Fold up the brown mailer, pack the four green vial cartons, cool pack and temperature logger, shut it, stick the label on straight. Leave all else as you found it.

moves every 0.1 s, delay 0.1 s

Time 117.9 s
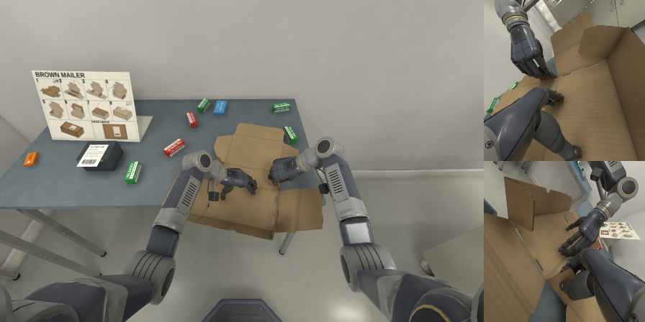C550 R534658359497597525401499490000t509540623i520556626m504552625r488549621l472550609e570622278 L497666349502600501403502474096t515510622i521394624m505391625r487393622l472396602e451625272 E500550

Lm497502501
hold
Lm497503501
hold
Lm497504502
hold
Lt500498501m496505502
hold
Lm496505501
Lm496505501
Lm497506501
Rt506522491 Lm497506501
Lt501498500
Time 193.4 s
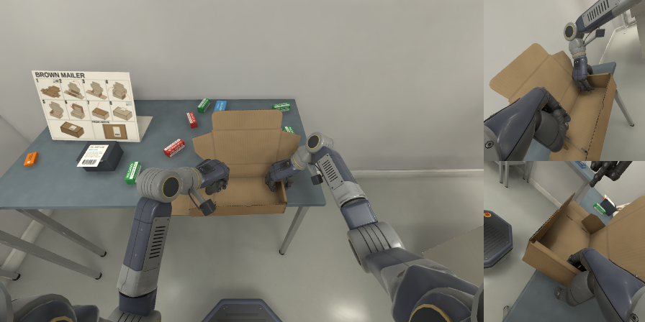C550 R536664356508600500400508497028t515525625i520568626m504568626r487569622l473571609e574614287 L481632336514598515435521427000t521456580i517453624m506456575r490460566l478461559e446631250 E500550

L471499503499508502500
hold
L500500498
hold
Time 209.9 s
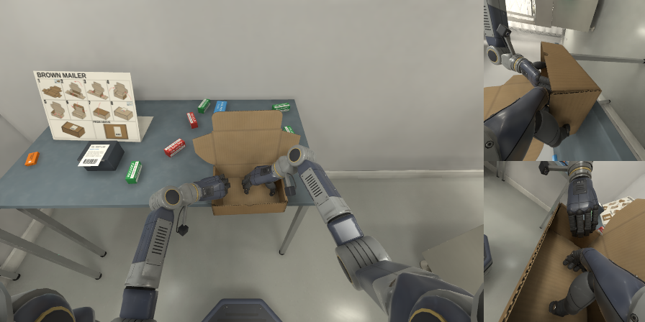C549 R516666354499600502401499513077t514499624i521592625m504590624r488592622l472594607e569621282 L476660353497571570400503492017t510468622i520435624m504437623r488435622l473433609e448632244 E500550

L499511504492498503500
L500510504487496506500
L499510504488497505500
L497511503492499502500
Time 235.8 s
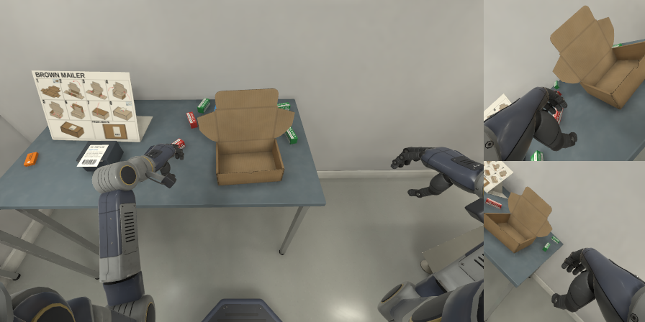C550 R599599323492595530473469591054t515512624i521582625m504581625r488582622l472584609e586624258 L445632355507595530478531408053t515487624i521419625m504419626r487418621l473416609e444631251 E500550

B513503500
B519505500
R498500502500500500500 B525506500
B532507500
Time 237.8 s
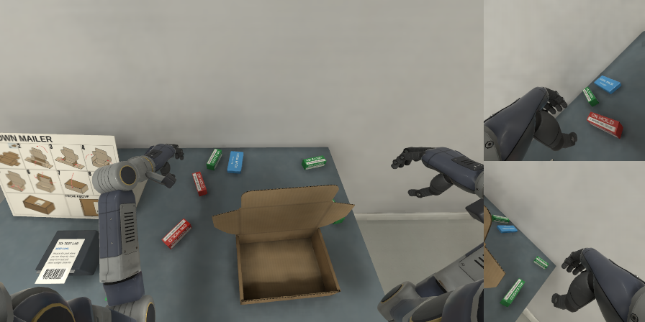C550 R599599323491595530473469591054t515512624i521582625m504581625r488582622l472584609e587624254 L445632354507595530478531408053t515487624i521419625m504419626r487418621l473416609e445631248 E500550

B542510500
L499499498 B538508500
B532507500
B526506500
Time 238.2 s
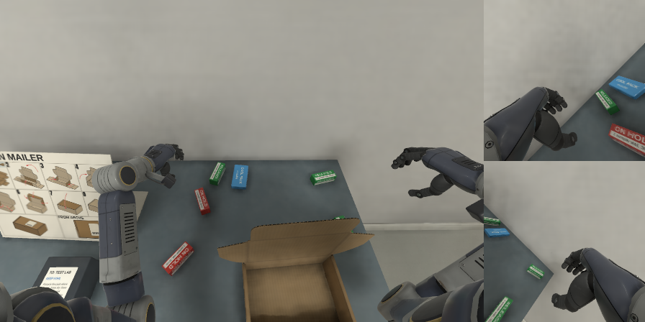C550 R599599322492595530473469591054t515512624i521582625m504581625r488582622l472584609e587624255 L445632354508595530478531408053t515487624i521419625m504419626r487418621l473416609e445631249 E500550

B520505500
B514504500
B507502500
hold
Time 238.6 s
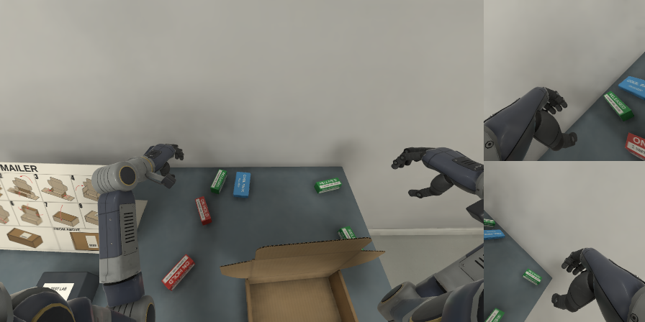C550 R599599322492595530473469591054t515512624i521582625m504581625r488582622l472584609e586624257 L445632354508595530478531408053t515487624i521419625m504419626r487418621l473416609e445631250 E500550

hold
hold
hold
hold
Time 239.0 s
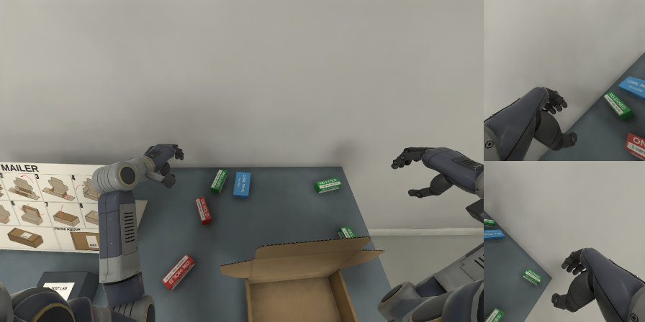C550 R599599323491595530473468591054t515512624i521582625m504581625r488582622l472584609e586624258 L445631355507595530478531408053t515487624i521419625m504419626r487418621l473416609e444631251 E500550

hold
hold
hold
R497508495501491497500t500501500i500499500r500499500l500499500 L506501500501510503500t500499500i500501500m500501500r500501500l500501500
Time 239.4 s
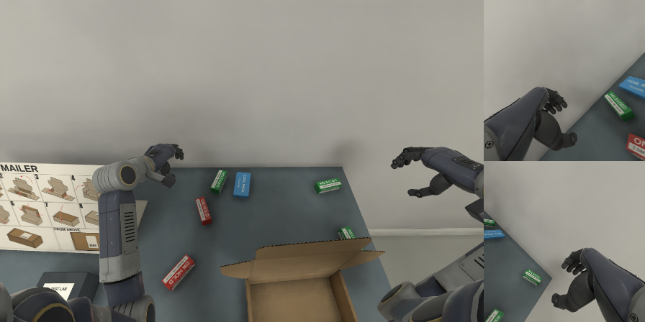C550 R599599323491595530473469591054t515512624i521582625m504581625r488582622l472584609e586624258 L445632355507595530478531408053t515487624i521419625m504419626r487418621l473416609e444631251 E500550

R494517492502481494500t500505500i500497500m500499500 L513503502503520506500
R493520490502478493500t500501500i500499500m500500501e497504488 L516503502503524507500
R493519490503478493500m500499500e502502483 L516502502503524507500
R493519490503478493500e504500482 L515502502503524507500
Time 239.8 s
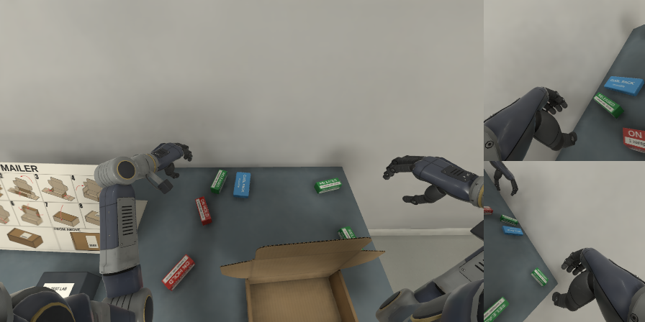C550 R597606320492595531448470580051t515515624i521580625m504581626r488581622l472583609e584625254 L451633356508595531450530419052t515487624i521420625m504420626r487419621l473417609e443630254 E500550

R494519490502478493500e505499484 L515503502503524507500
R494519490502478493500e506498485 L516503502503524506500
R493519490502478493500e507497485 L516503502503524506500
R493519490502478493500e509496485 L515503502503524507500
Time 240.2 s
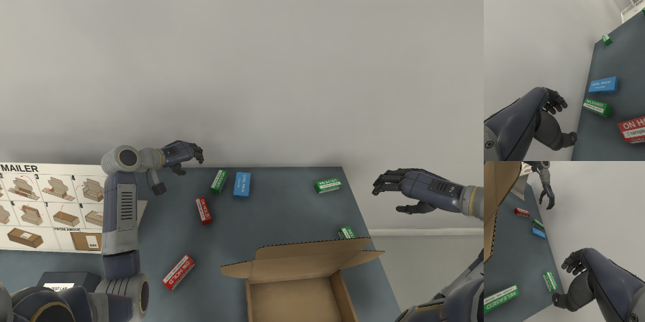C550 R594615316491594532422474556052t515514624i521580625m504580625r488581622l472583609e586625247 L458634357509594532421527444052t515487624i521420625m504420626r487419621l473417609e439628261 E500550

R493519490502478493500e509496487 L515503501503524507500
R494519490502478493500e506497492 L516502501503523507500
R494519490503478493500e506497493 L516502502503523507500
R493519490503478493500e507496492 L515503502503524506500
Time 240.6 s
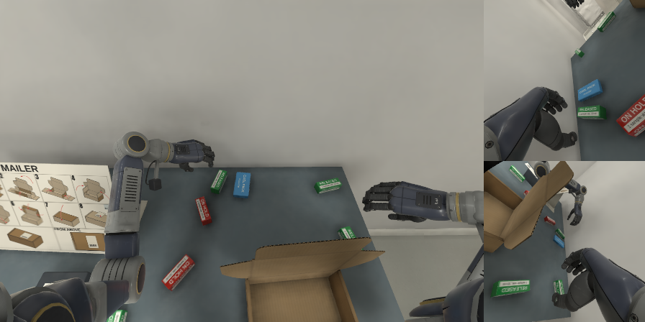C550 R591624311490594532404483522052t515514624i521580625m504580625r488581622l472583609e590623241 L466636359511594532403517482052t515487624i521420625m504420626r487419621l473417609e435623272 E500550

R493519490502478493500e508495493 L515503502503524506500
R493519490502478493500e509494493 L515503502503523507500
R494520490502478493500e511493492 L516503502503523507500
R494519491502478493500e511493492 L516502502503524507500
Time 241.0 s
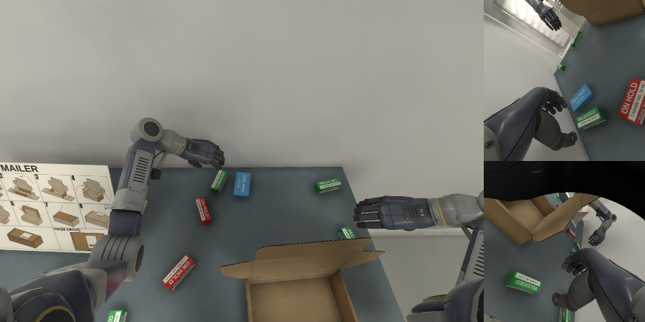C550 R588632308490594532401492492052t515514624i521580625m504580625r488581622l472583609e592622238 L472638360512594532401508514052t515487624i521420625m504420626r487419621l473417609e433619280 E500550

R494517491502480493500e510493494 L514502502503522506500
R496511494501488496500e506496497 L508501501502513504500
L502500499
R499499499500499500500 L500499498500501500500
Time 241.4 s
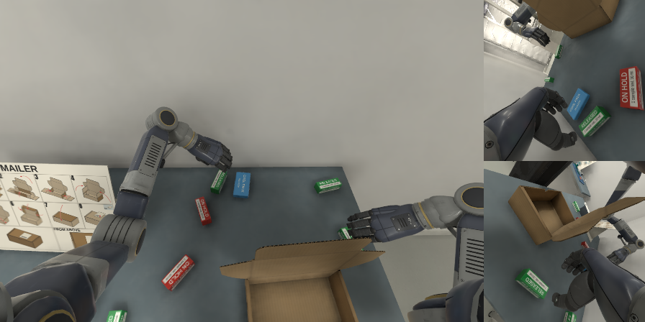C550 R587639305489594532405500469052t515514624i521580625m504580625r488581622l472583609e596619235 L477638361513594532408500539052t515487624i521420625m504420626r487419621l473417609e434613288 E500550

hold
R499499499
R500503499500501500500 L499503500500498500500
R502521502500504500500e498500491 L501522502500494500500
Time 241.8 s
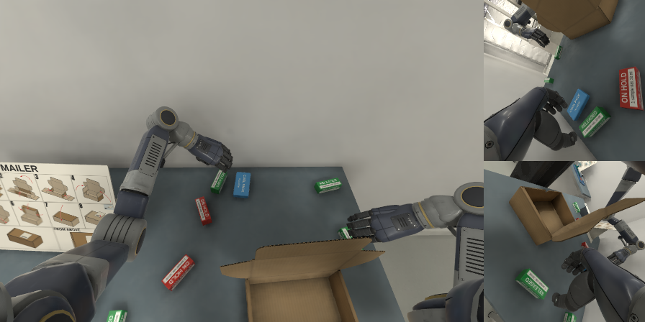C550 R587638305489594532405500468052t515514624i521580625m504580625r488581622l472583609e596619235 L477638361513594532408500539052t515487624i521420625m504420626r487419621l473417609e434613288 E500550

R504540504500506500500e493502489 L503541504500490500500
R504547502500504500500e487507492 L502547503500492500500
R501543500t500504500i500496500m500496500r500496500l500495500e485508496 L500543501t500496500i500504500m500505500r500504500l500504500
R500532499t500512500i500488500m500488500r500488500l500487500e489506498 L499533499t500488500i500512500m500512500r500512500l500512500
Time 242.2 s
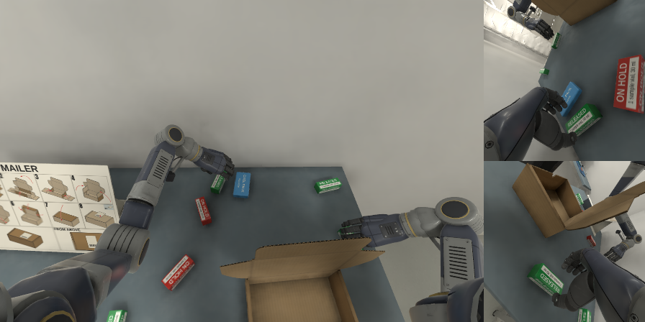C550 R588658307491594533403499474050t515514624i521579625m504579625r488580622l472581609e591621232 L478658363510594532404500529050t515486624i521421625m504421626r487420621l473418609e436617283 E500550

R499521499i500488500m500488500r500488500l500487500e494503499 L499521499i500512500m500512500r500512500l500512500
R499510499t500511500i500489500m500489500r500488500l500493500 L499510499t500489500i500511500r501511500l500511500
Rt500503500i500495500m500495500r500494500l500495500 Lt500497500i500505500m500506500r500505500l500505500
Rt501502499i500499499m500500499r500499499 Lt500497499i500502499m500502499r500503500l500504500
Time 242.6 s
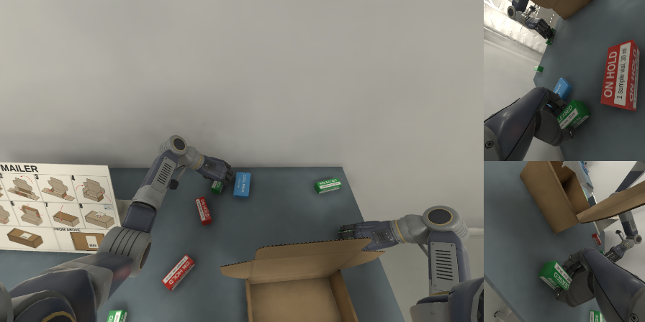C550 R588663307491594533403499474030t515523625i521568626m504568626r487568622l472569609e590622231 L478663363510594533404500529030t515477625i521432626m504432626r487432622l473432609e437618283 E500550

Rt501510497i500497499m500499499r500498499 Lt501490497i500504498m500502498r500501500
Rt502517495i500494498m500498498 Lt501483495i499507498m500503498r500502499
R500496499t501517496i500493498m500496499r500498500 L500496499t501483495
R499478499t501516496i500491498m500495499l501498500 L500478498i500509498m500505499l500502500
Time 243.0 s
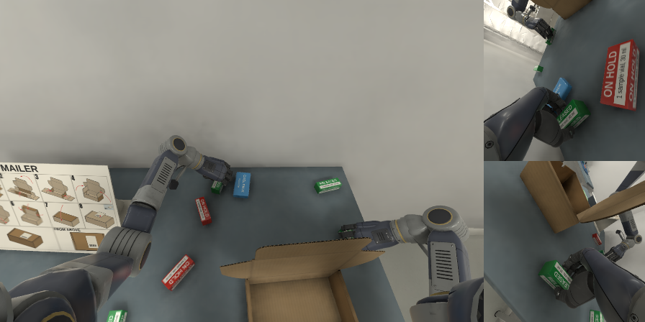C550 R588663306491594532403500474028t516525624i521569625m504568625r487568622l472566609e590622231 L478663363510594532404500529028t516475624i521432625m504432625r487433622l473434609e437618283 E500550

R499460500500502500500r500497499 L498459499500498499500t500485496i500511497
R501466506500509503500t500515496 L491454498499490497500m500506498
R503481513499517506500 L485460496498482494500
R504488516498521507500 L483464495497479493500
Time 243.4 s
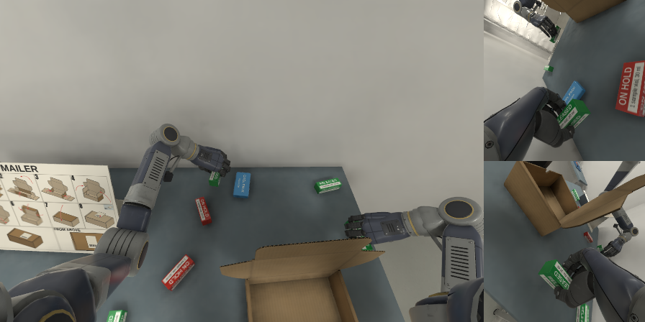C550 R589650310491594533401495487028t516525624i521568625m504568625r487567622l473565609e592621233 L475646362509594533401505515028t516475624i521432625m504432625r487433621l473436609e435619281 E500550

R504489517498522507500 L482464496497478493500
R504489517498522507500e498501502 L482465497498478493500
R504489516498521507500 L483465496498478493500
R505489516498521507500 L483464496497478493500
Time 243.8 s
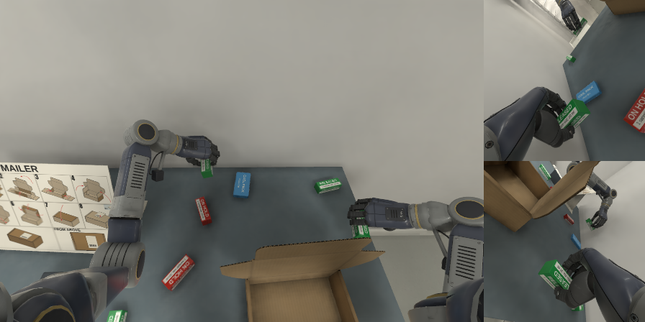C550 R591646316492595532402486516028t516525624i521568625m504568625r487567622l473565609e591622234 L468632361509594533402514485028t516475624i521432625m504433625r487433621l473436609e434621277 E500550

R504489516498521507500 L482464496497478493500
R504489516499521507500 L482464496497478493500
R504489516499521506500t499515496e487508508 L482464496498478493500
R504489516498521506500e487507509 L482464496498478493500t499485497i500510498r501502500
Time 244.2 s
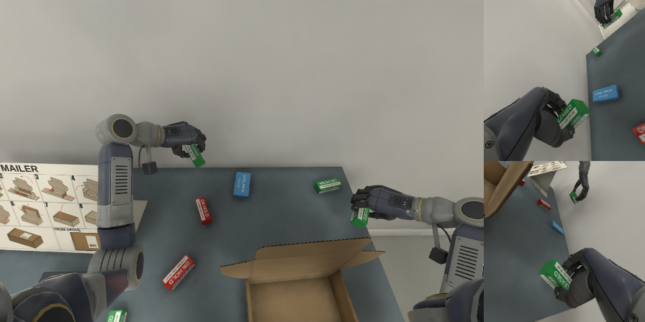C550 R593642324491595531415477547028t516525624i521568625m504568625r487567622l473565609e589623236 L461616359508595532415523453028t516475624i521432625m504433625r487433621l473436609e434622275 E500550

R503489516498521507500e491505506 L483464496497478493500
R504489516498522507500e494503503 L483464496497477493500
R505489516498522507500 L483464496498478493500
R505489516499521507500 L483464496498478493500
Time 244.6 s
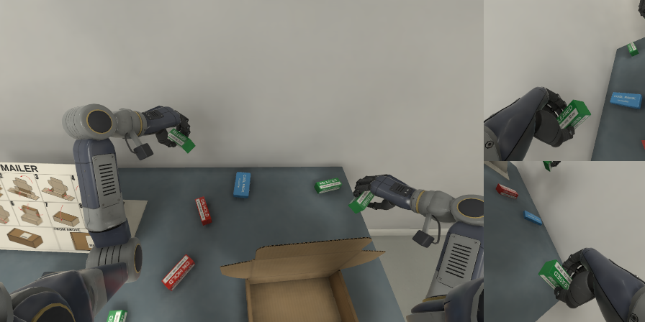C550 R595637333491595530441471575028t516525624i521568625m504568625r487567622l473565609e584626239 L452599357508595531442530424028t515476624i521433625m504433625r488433622l473436609e433619279 E500550

R504489517499521506500 L483464496497478493500
R504489517498521506500 L483464496497478493500
R503489515498520506500 L483467496498479493500
R502493508499512504500 L490479497499487496500
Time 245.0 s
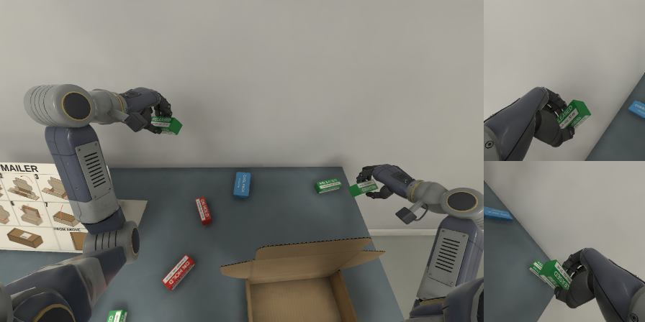C550 R597632340491595529470469590028t516525624i521568625m504568625r487567622l473565609e583627241 L445584356508595530473531409028t515476624i521433625m504433625r488433622l473436609e430613287 E500550

L497492498
R500499499501501500500t498515496m501495498r501498499 Lt500483496i499508498m501504499
L500500499500500500500
hold
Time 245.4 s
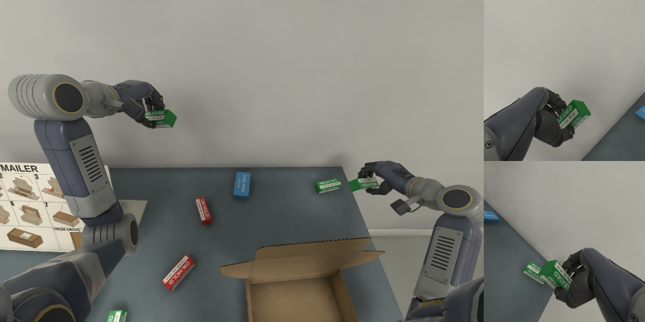C550 R597632341491595530474469591028t515525624i521568625m504568625r488568621l473565609e582627241 L444582356508595530477531408028t515476624i521433625m504432625r488433622l473436609e430612288 E500550

hold
B495498500
B487495500
L500498496 B477490500
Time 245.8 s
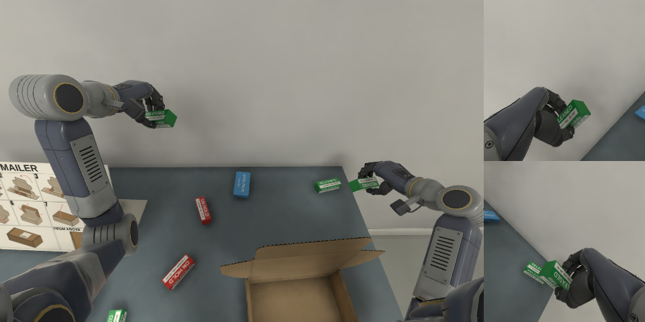C550 R597632340492595530474469591028t514525624i521568625m505568625r488568621l473565609e583627239 L444582355508595530477531408028t515475624i521433625m505432625r488433622l473436609e431612286 E500550

B469487500
B461483501
B454481501
B448478500
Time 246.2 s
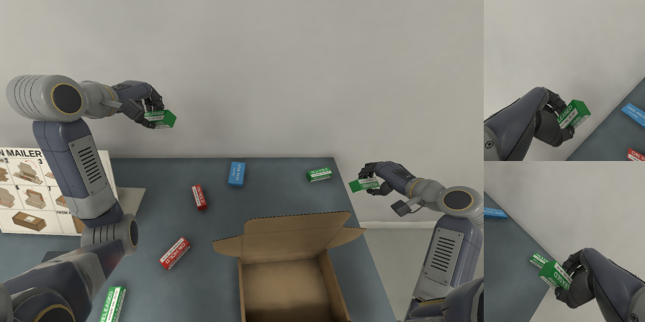C550 R597631340492595530474469591028t514525624i521568625m505568625r488568621l473565609e582627240 L444582355508595530477531408028t515475624i521433625m505432625r488433622l473436609e430612287 E500550

B443476500
B440475500
Rt500515497i499491498r500498500 B438475501
B438474501
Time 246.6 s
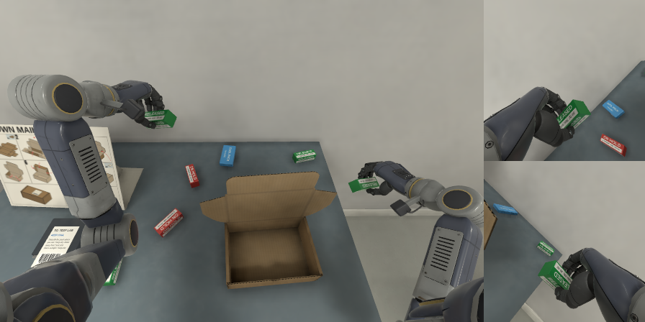C550 R597632341491595530474469591028t514525624i521568625m505568625r488568621l473565609e580627244 L444582355508595530477531408028t515475624i521433625m505432625r488433622l473436609e429612291 E500550

B439474500
B442475500
B445477501
B450480501
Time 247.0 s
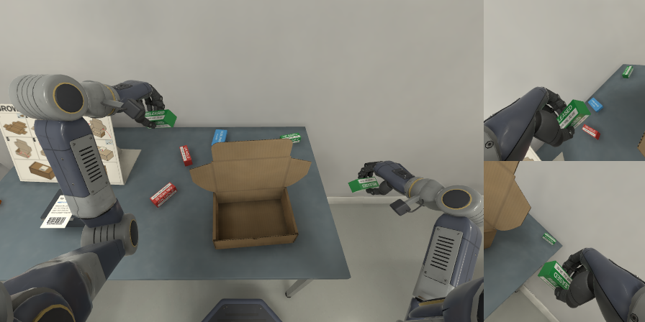C550 R597632341491595530474469591028t514525624i521568625m505568625r488568622l473565609e582627242 L444582356507595530477531408028t515475624i521433625m505432625r488433622l473436609e430612289 E500550

Rt501516496r500497499 B457482500
B465485500
B473489500
Lt500484496r500503499 B481492500
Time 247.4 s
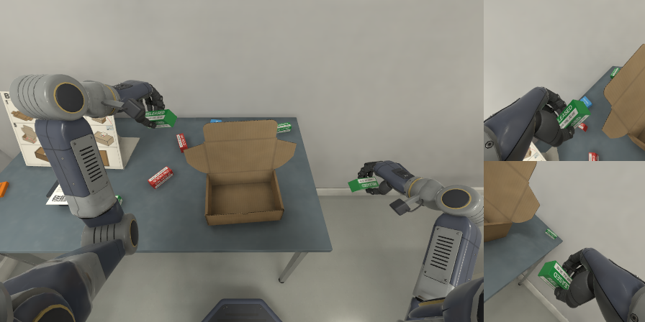C549 R597632342491595530474468591028t515525624i521568625m505568625r488568621l473565609e581627244 L444581356507595530477531408028t515475624i521433625m505432625r488433622l473436609e429612291 E500550

B490496500
hold
hold
hold
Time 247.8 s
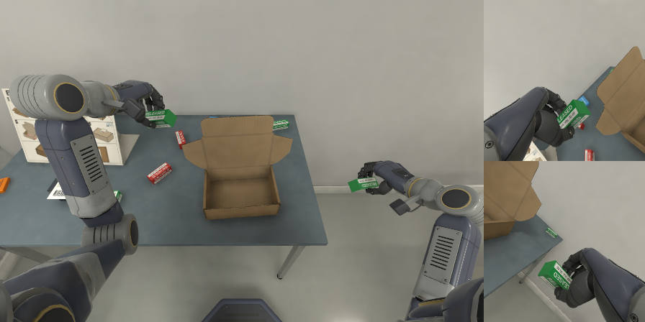C550 R597632341491595530474469591028t515525624i521568625m505568625r488568621l473565609e582627242 L444582356507595530477531408028t515476624i521433625m505433625r487433622l473436609e430612289 E500550

hold
hold
L505498476498498502500
L509499459497495505500
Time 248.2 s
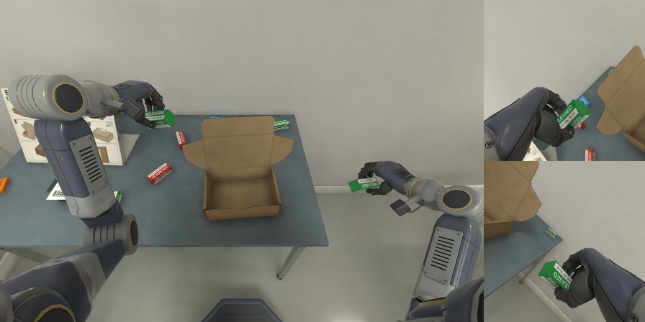C550 R597632341491595530474469591028t515525624i521568625m505568625r488568621l473565609e582627241 L444582355507595530478531407028t515476624i521433625m505433625r487433622l473436609e430612288 E500550

L511500459497495505500
L513499467497496504500e495498501
L514498472497497503500e469488500
L521498475497497503500e447472503
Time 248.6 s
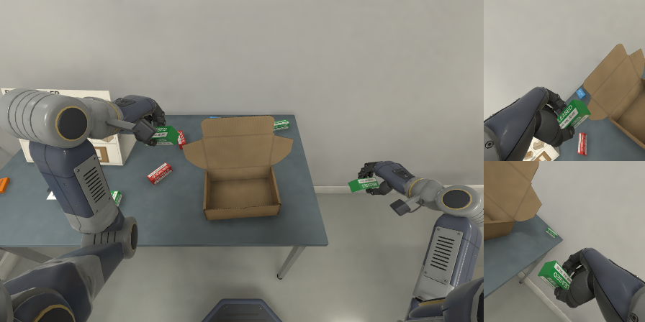C550 R597632341491595530474469591028t515525624i521568625m505568625r488568621l473565609e582627241 L451581337498597526482525405028t515476624i521433625m505433625r487433622l473436609e425611287 E500550

L530500478496496504500e443452512
R499499499 L537505482495495505500e457440521
L539513486495494505500e479442525
L537523492496494505500e495453523
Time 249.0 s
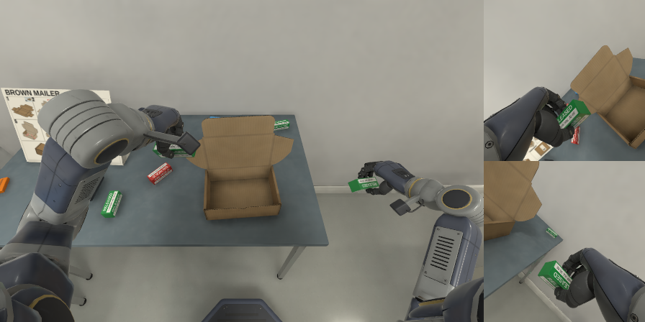C550 R597632341492595530474469591028t515525624i521568625m505568625r488568621l473565609e582627241 L466584330489597519488518402028t515476624i521433625m505433625r487433622l473436609e408588295 E500550

L530534500496495505500e501466517
L523542505495495504500e503475512
L518546508496494504500e507478512
L515546509496494505500e512477514
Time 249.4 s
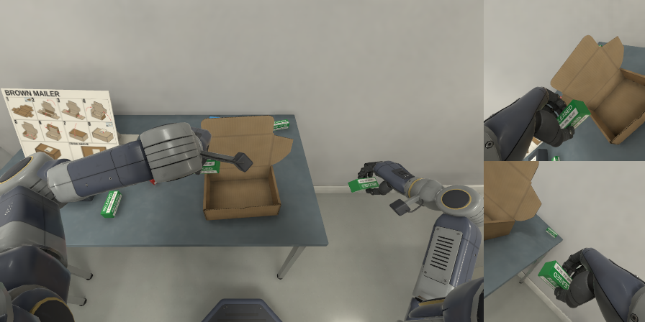C550 R597632341491595530474469591028t515525624i521568625m505568625r488568621l473565609e582627241 L476602332480597512496511401028t515476624i521433625m505433625r487433622l473436609e409575301 E500550

L515546509496495505500e518491513
L515546509496495505500e524507511
L515547509496494505500e527516509
L515547510497494505500e528519507
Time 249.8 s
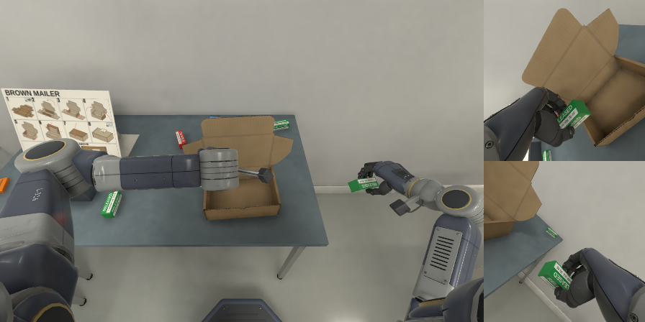C550 R597632341491595530474469591028t515525624i521568625m505568625r488568621l473565609e582627241 L482623336471596503504504400028t515476624i521433625m505433625r487433622l473436609e419575307 E500550

L515547510497495505500e529519505
L512546507497496504500e526519502
L506546503e515519497
L501546500500499500500e507520494
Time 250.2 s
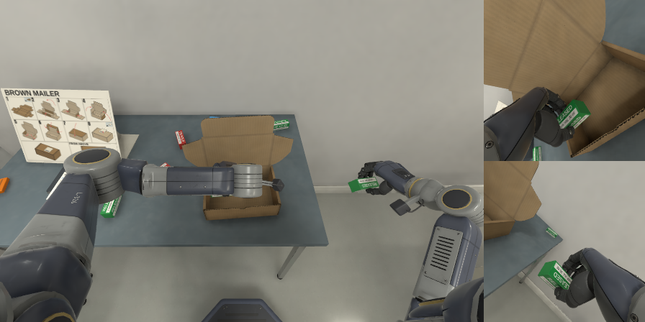C550 R597632341491595530474469591028t515525624i521568625m505568625r488568621l473565609e582627241 L487641339465594497510500400028t515476624i521433625m505433625r487433622l473436609e428582308 E500550

L499546499e504524490
Rt502516496m499496499r500499500 L499541499e504524489
L499528499
L499515499t500490498i500505499m500502500r500502499
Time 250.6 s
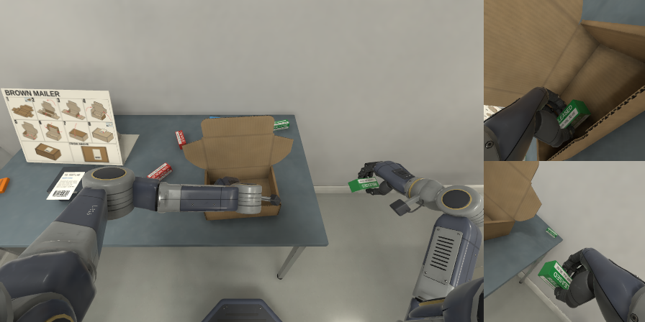C550 R597632341491595530474469591028t515525624i521568625m504568625r488568622l473565609e582627241 L487660339465594496510500401028t515476624i521433625m505433625r487433622l473436609e432592305 E500550

L499505499t500498500i500501500m500501500r500501500
Lt500501500i500499500m500499500r500499500l500499500
Lt500502500i500498500m500497500r500497500l500497500
Lt500503500i500497500m500496500r500496500l500495500
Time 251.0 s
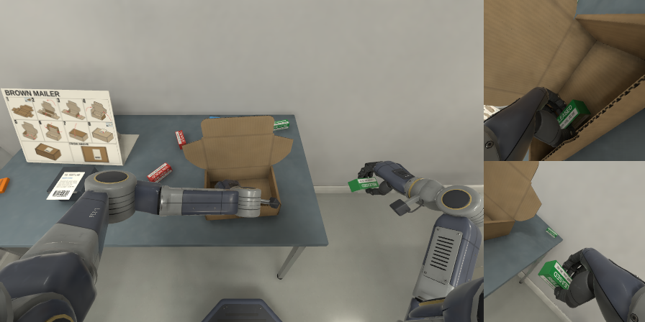C550 R597632341491595530474469591028t515525624i521568625m503568625r487568622l473565609e582627241 L487663339466594497510500401032t515478625i521431626m505431626r487432622l473435609e432594304 E500550

Lt500505500i500494500m500495500r500493500l500492500
Lt500503500l500490500
Lt500502500i500497500
hold
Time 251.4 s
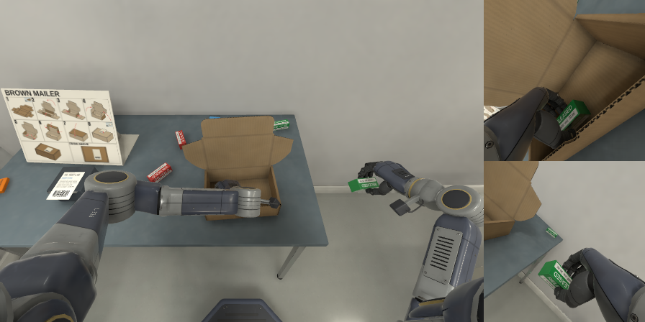C550 R597632341491595530474469591028t515525624i521568625m503568625r487568622l473565609e582627241 L487663339466594497510500401040t515481625i521425626m505426626r487425622l473425609e432594304 E500550

hold
Rt500516496r500498500 Lt499501500
hold
R490499499499501499500 L500492499
R468499501497502496500 L500473499
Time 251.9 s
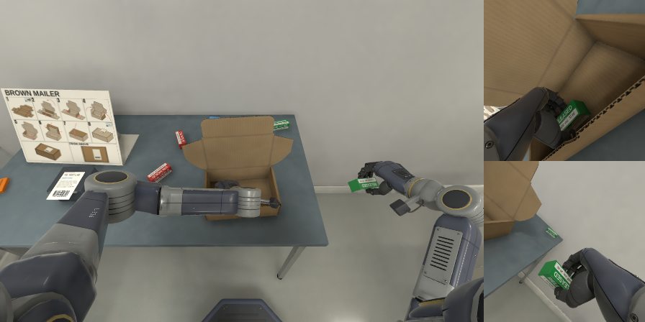C550 R597632341492595530474469591028t515525624i521568625m503568625r487568622l473565609e582627241 L487662339466594497510500401041t515482625i521425626m505426626r487425622l473423609e432594304 E500550

R449499502496503493500 L499456499t500500499e494482508
R442498501496504492500 L498450499t500499500e494477510
R442498501496505492500 L492453499499504500500t500505500i500495500m499494500r500494500l500494500
R444498501495505493500 L476461499497511499500
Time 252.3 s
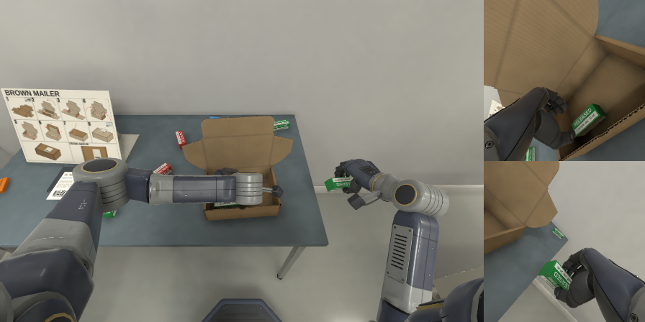C550 R576632341502597525476477594028t515525624i521568625m503568625r487568622l473565609e572630241 L487644339466594497509500400041t515482624i521425626m504426626r487424622l473423609e430587306 E500550

R453498501496504494500 L469472499496514499500
R475498500 L480486498497509499500
R494499499500500499500
hold
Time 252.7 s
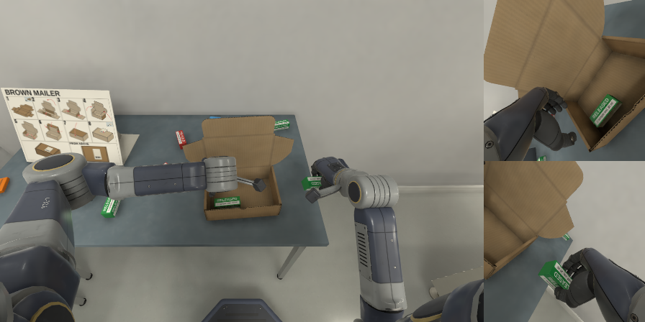C550 R561631342511597520479482596028t515525624i521568625m503568625r487568622l473565609e570630244 L478634339467595498494496400051t514486624i521420626m504420626r487419622l473418609e416580303 E500550

R502501499
Rt500516496r501497499
hold
hold
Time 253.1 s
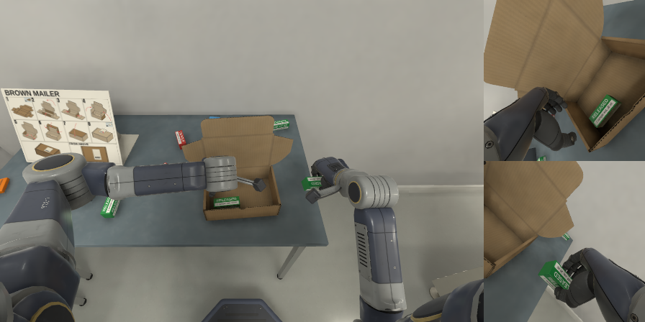C550 R561632341510597520479482596028t515525624i521568625m503568625r488567622l473565609e569631244 L478634339467594498494496400051t514486624i521420626m504420626r487419622l473418609e415580303 E500550

L499499499
R500499499 L499499500
hold
hold
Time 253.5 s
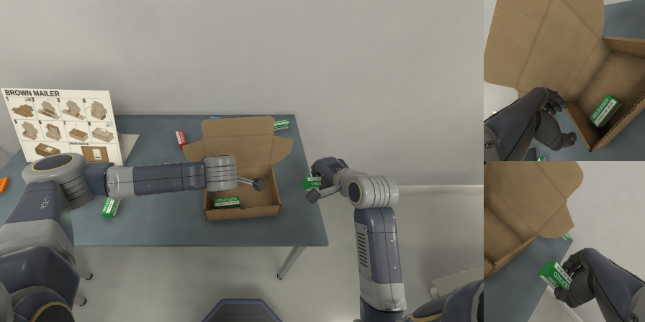C550 R561631342510597520479482596028t515525624i521568625m503568625r488567622l473565609e569631244 L478634339467594498494496400051t514487624i521420626m504420626r487419622l473418609e415580303 E500550

hold
R476500500498502497500 L481487498498508499500e474487489
R452501501496504494500 L463475498496517498500e447477473
R441500501495504492500 L452473498495520498500e439475460
R442501501495504492500 L450477498495520498500e446478453
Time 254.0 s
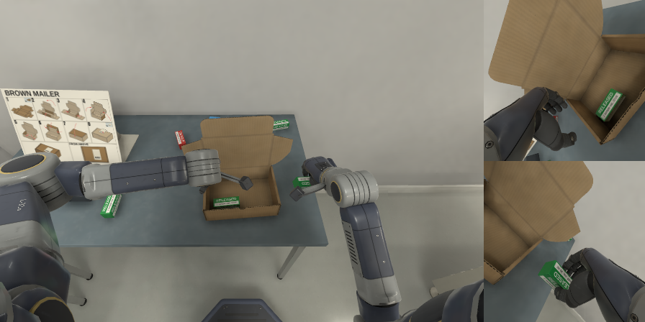C550 R550632342515597517481486597028t515525624i521568625m503568625r488567622l473565609e572630249 L470629339468595499482493402051t515487624i521420626m504420626r487419622l473418609e404575297 E500550

R444505502496504493500 L450484499495520497500e452481446
R446510502496504493500 L450490499494520497500e459485443
R446513502496504493500 L448495498495520498500
R450517501496504494500e472484543 L447498499495520498500
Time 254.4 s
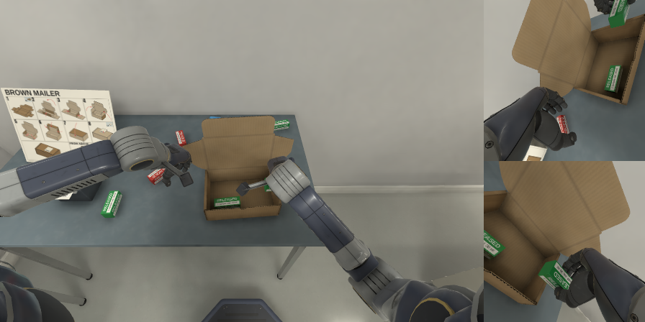C550 R527635342528596509486495599028t515525624i521568625m503568625r488567622l473565609e574623272 L449622338472596501453487413051t515487624i521420626m504420626r487419622l473418609e384567274 E500550

R468529500497502496500e482494517 L448499499495520498500
R490541499e495506491 L448499498495521498500
R501547498500500501500e502511479 L450501498495521498500
R503545498e502510480 L451503498495521498500
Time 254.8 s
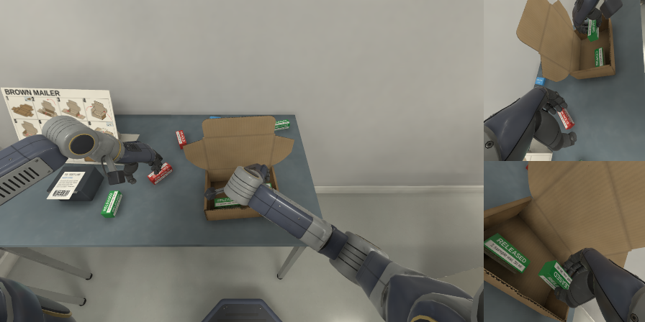C550 R514650342535594503490500600028t515525624i521568625m503568625r488567622l473565609e567622278 L423622338476597502426483435051t515487624i521420626m504420626r487419622l473418609e377565253 E500550

R501533499 L451509499495521498500
R500520499t499512497i500493498m501497499r500499500 L451515499494520498500
R500509499t500504499i500498499m500499499 L453521499494520499500
Rt500499500i500501500m500501500r500501500l500501500 L455524499495521499500
